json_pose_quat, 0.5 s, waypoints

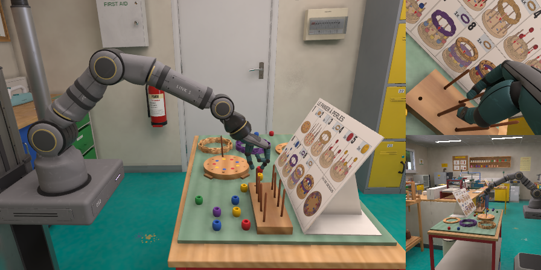R 643 43 129, -1 0 -100, 100 1 -1, 8, tips 12 25 104, 13 54 105, 6 37 62. Base. Camera 538 -707 495, -7 94 -33, 100 6 -3
{"arm": {"position": [0.643, 0.043, 0.129], "rotation": [0.003, -0.703, -0.711, 0.001], "gripper": 0.008, "thumb": [0.012, 0.025, 0.104], "index": [0.013, 0.054, 0.105], "middle": [0.006, 0.037, 0.062]}, "base": [0.000, 0.000, 0.000]}

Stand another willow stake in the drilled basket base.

{"arm": {"position": [0.643, 0.043, 0.110], "rotation": [0.002, -0.703, -0.711, 0.001], "thumb": [0.013, 0.026, 0.104], "index": [0.012, 0.053, 0.105]}}
